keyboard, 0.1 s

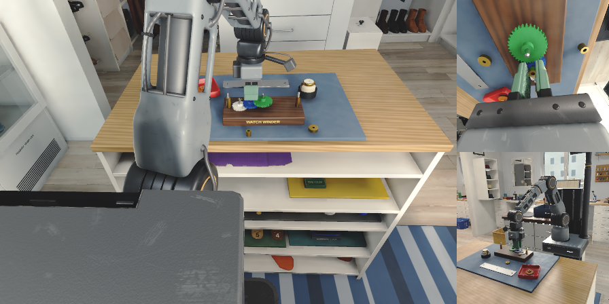R 44 421 685, 0 100 0, -5 0 -100, 13. Base. Camera 503, -3 68 73, 100 5 0

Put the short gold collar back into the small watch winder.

> f2 x13
